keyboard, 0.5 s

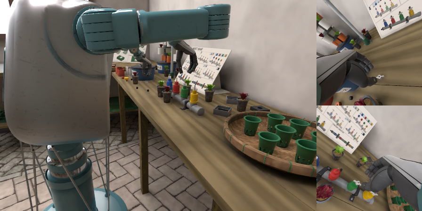R 128 144 877, 0 100 0, 97 0 26, 26, tips 15 26 125, 23 67 125, 7 67 125. L -82 254 1346, 0 100 0, -59 0 -80, 27, tips 15 -26 124, 24 -68 125, 7 -68 125. Base. Camera 1078, 0 34 94, 100 -1 0

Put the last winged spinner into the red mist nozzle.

L> f41
